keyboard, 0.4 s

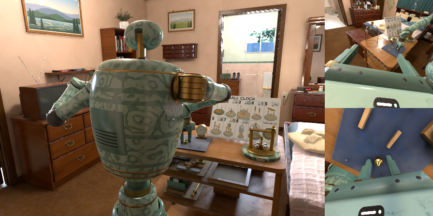R 133 513 1272, 0 100 0, 91 0 42, 42. L -338 205 1385, 92 26 29, 27 11 -96, 110. Base. Camera 537, -1 23 97, 100 2 0

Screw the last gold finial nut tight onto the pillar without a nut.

R> r2 x42
